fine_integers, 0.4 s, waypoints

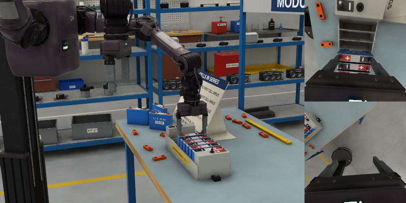R 455 -380 416, 0 0 -100, 0 -100 0, 110. L 577 148 109, -1 0 -100, 87 49 -1, 95. Base. Camera 808 -1437 638, -23 94 -24, 97 23 -3
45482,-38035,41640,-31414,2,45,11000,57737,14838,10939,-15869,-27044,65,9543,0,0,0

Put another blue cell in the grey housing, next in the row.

45410,-38055,41656,-31411,3,33,11000,57691,14859,10736,-15876,-27049,42,8546,11,8,-4
